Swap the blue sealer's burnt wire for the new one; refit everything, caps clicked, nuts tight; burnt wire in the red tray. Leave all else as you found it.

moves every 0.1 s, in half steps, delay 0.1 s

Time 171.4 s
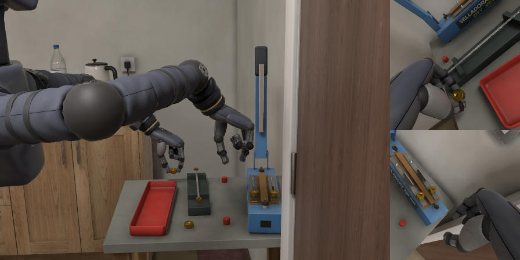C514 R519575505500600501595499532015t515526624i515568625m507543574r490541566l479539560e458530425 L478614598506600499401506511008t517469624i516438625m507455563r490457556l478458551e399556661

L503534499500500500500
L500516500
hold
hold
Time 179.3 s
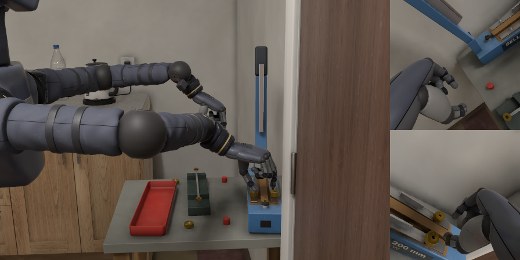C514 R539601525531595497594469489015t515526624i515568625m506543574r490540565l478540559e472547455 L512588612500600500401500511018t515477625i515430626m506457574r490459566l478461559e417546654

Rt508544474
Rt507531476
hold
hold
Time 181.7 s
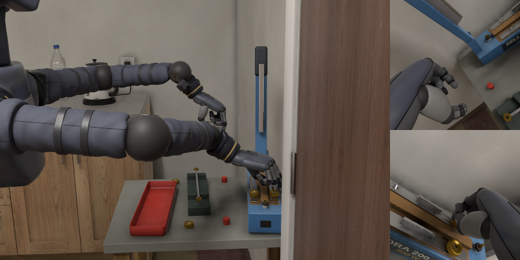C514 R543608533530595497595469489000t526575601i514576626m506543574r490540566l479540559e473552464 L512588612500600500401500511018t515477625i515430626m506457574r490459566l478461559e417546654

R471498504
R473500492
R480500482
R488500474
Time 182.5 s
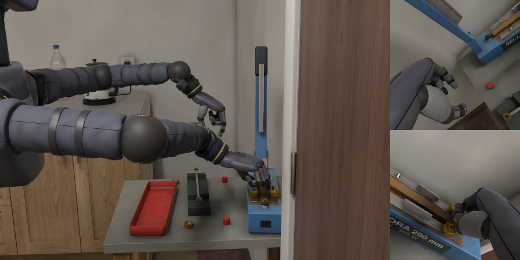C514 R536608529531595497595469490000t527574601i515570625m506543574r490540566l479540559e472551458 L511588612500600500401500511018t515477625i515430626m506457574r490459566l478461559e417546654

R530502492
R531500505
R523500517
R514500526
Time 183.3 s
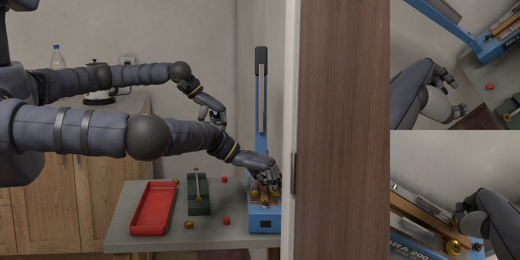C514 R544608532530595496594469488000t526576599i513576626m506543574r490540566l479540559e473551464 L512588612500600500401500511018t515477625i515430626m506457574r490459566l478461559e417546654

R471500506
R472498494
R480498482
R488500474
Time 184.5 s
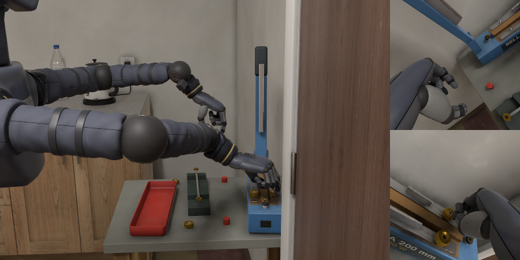C514 R542608526531595496594469489000t526575600i514572626m506543574r490540566l479540559e472551458 L512588612500600500401500511018t515477625i515430626m506457574r490459566l478461559e417546654

R505498533
R494498532
R483500527
R475500521
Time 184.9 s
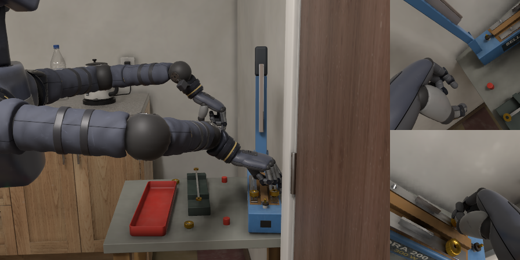C514 R543608532531595496594469489000t526576599i513576626m506543574r490540566l479540559e473551464 L512588612500600500401500511018t515477625i515430626m506457574r490459566l478461559e417546654

R470498508
R471498496
hold
hold
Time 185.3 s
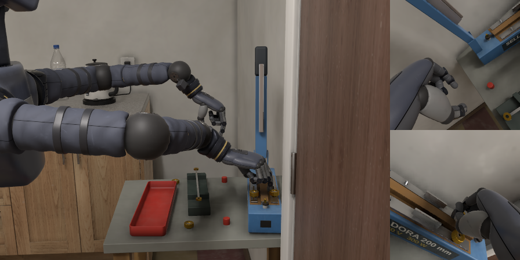C514 R537608534531595497595469489000t527576599i514573626m506543574r490540566l479540559e473551464 L512588612500600500401500511018t515477625i515430626m506457574r490459566l478461559e417546654

hold
R499502497 L500500500
R498502495
R495500487
R493500477
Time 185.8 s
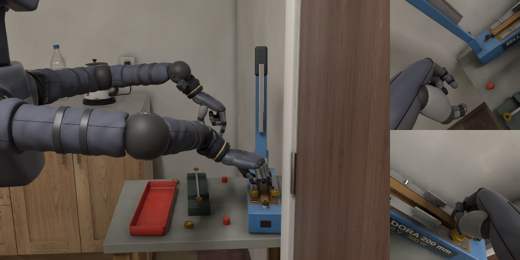C514 R537608534531595497595469490000t527576599i514573626m506543574r490540566l479540559e473551463 L512588612500600500401500511018t515477625i515430626m506457574r490459566l478461559e417546654

R498502471
R505502469
R514500474
R523500480
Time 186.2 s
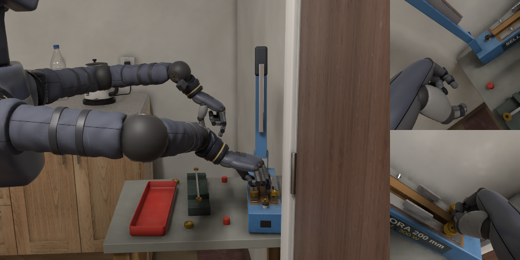C514 R536608530531595497595469489000t527575599i514570625m506543574r490540566l479540559e472551458 L512588612500600500401500511018t515477625i515430626m506457574r490459566l478461559e417546654

R518500491
hold
hold
hold
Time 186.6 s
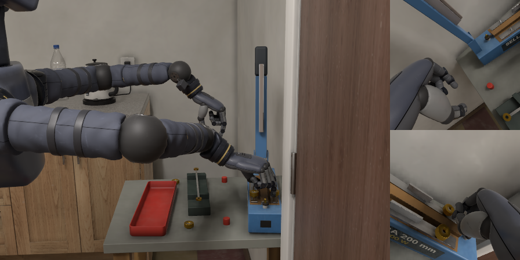C514 R539608526531595496594469489000t527575599i514571625m506543574r490540566l479540559e472550457 L512588612500600500401500511018t515477625i515430626m506457574r490459566l478461559e417546654

R513500506
R524500511
R522500519
R513500528
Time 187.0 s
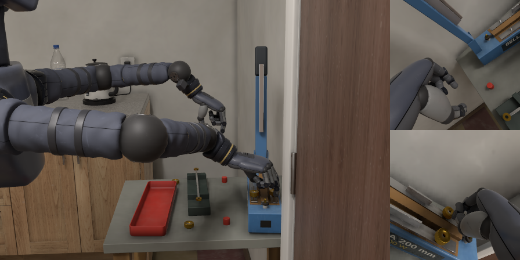C514 R542608526530595496594469488000t527576599i514572626m506543574r490540566l479540559e472550459 L512588612500600500401500511018t515477625i515430626m506457574r490459566l478461559e417546654

R503500532
R493500534
R482500529
R475500521
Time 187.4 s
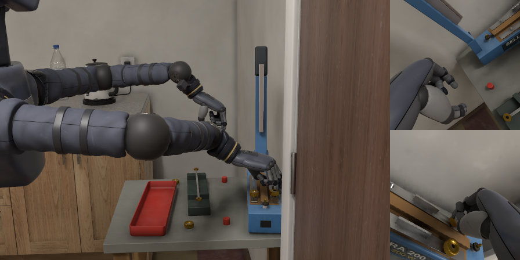C514 R544608532531595496594469488000t526577598i514576626m506543574r490540566l479540559e473551464 L512588612500600500401500511018t515477625i515430626m506457574r490459566l478461559e417546654

R470500508
R471500496
R480498482
R488500474e498504477
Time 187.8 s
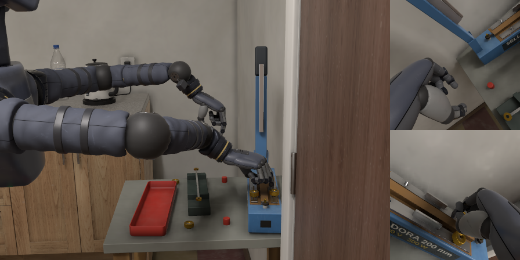C514 R538608534531595497595469489000t527576599i514573626m506543574r490540566l479540559e473551464 L512588612500600500401500511018t515477625i515430626m506457574r490459566l478461559e417546654

R496500471e496506471
R505500469 L501500498
R516500474
R524500480
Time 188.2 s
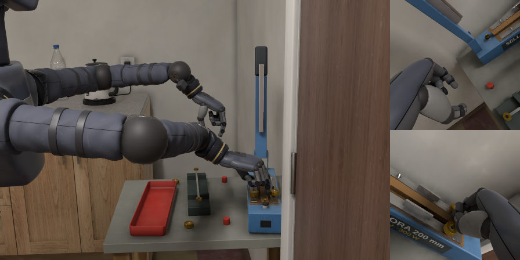C514 R536608529531595497595469489000t527576599i514570625m506543574r490540566l479540559e472551458 L512588612500600500401500511018t515477625i515430626m506457574r490459566l478461559e417546654

hold
hold
R504500502
hold
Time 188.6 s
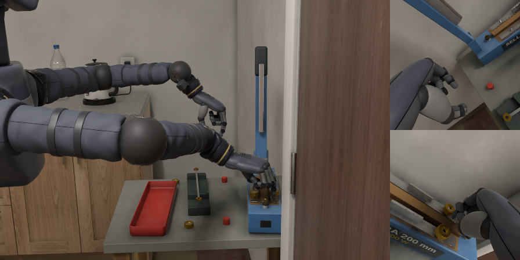C514 R539608526531595496595469489000t527576599i514571625m506543574r490540566l479540559e472551457 L512588612500600500401500511018t515477625i515430626m506457574r490459566l478461559e417546654

hold
R509500504 L500500500
R517500506
R517496501
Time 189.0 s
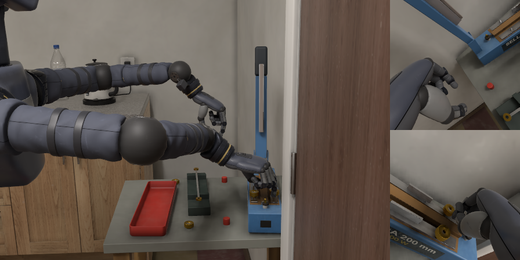C514 R539608526531595496594469489000t527576599i514571625m506543574r490540566l479540559e472551457 L512588612500600500401500511018t515477625i515430626m506457574r490459566l478461559e417546654

R510490498
R503480497
R498474499
R488474497
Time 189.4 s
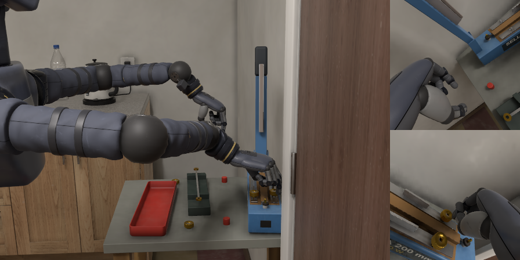C514 R542605526530595497595469489000t527576599i514572626m506543574r490540566l479540559e472550457 L512588612500600500401500511018t515477625i515430626m506457574r490459566l478461559e417546654

R478478494
R485488495
hold
R500500500
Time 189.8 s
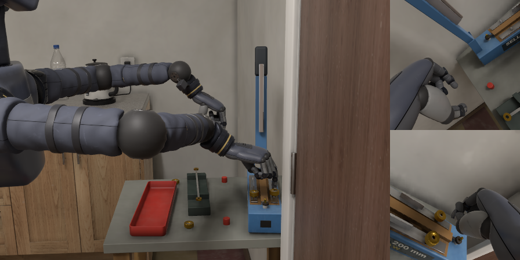C514 R539601525531595497594469489000t527576599i514572626m506543574r490540566l479540559e472548455 L512588612500600500401500511018t515477625i515430626m506457574r490459566l478461559e417546654

hold
R502500501499504502500t495485513l500500501
R508498506505522509500t492452526
R519496511509542518500t490454524i500497500
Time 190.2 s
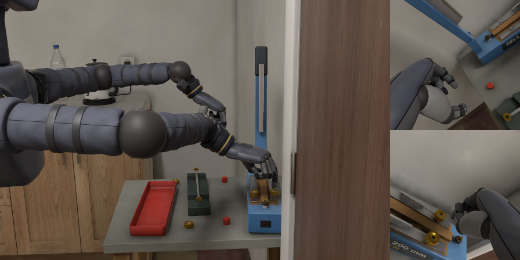C514 R540601525529596496595471486000t526572603i514570626m506543574r490540566l479540559e472548455 L512588612500600500401500511018t515477625i515430626m506457574r490459566l478461559e417546654

R526496514512554526500t492462515i500499500
R528496515513562528500t495483503
R525498514513558528500
R520498509511550523500
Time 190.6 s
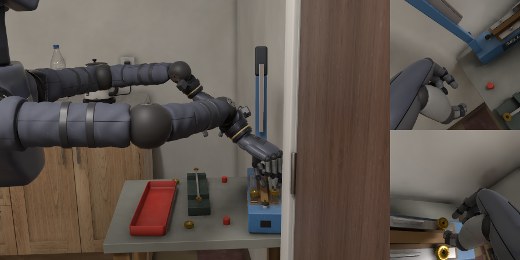C514 R545600528508600498583492445014t516527625i515569626m506543574r490540566l479539560e473548473 L512588612500600500401500511018t515477625i515430626m506457574r490459566l478461559e417546654

R515496505508538517500
R508498502503520508500
hold
hold
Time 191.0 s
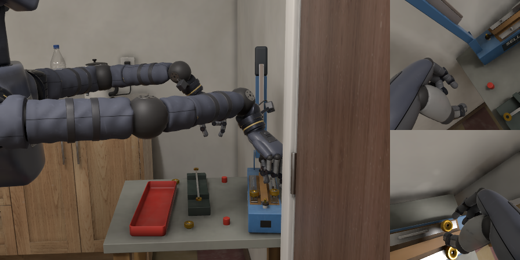C514 R546600530497600502569504428016t516525624i515569626m506543574r490540566l479539560e471548492 L512588612500600500401500511018t515477625i515430626m506457574r490459566l478461559e417546654

R502502496
R501514498
R500524500
R500524500
